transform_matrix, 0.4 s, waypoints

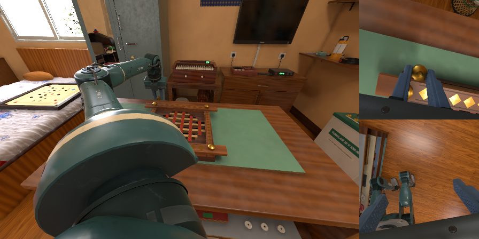R 350 -329 1141, 0 0 -100, 0 -100 0, 110. L 247 778 889, 12 20 -97, 87 -49 1, 25. Base. Head 66 35. Camera 65 81 1229, 34 75 -57, 91 -41 0
right matrix: 1.000 0.000 0.000 0.350 0.000 -1.000 0.000 -0.329 0.000 0.000 -1.000 1.141; gripper: 0.110
left matrix: 0.479 0.869 0.124 0.247 0.846 -0.495 0.198 0.778 0.233 0.010 -0.972 0.889; gripper: 0.025
base: 0.000 0.000 0.000
head: 1.149 0.607

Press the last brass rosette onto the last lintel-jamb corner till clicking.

right matrix: 1.000 0.000 0.000 0.350 0.000 -1.000 0.000 -0.329 0.000 0.000 -1.000 1.142
left matrix: 0.120 0.992 0.035 0.202 0.966 -0.124 0.227 0.708 0.230 0.007 -0.973 0.922; gripper: 0.015
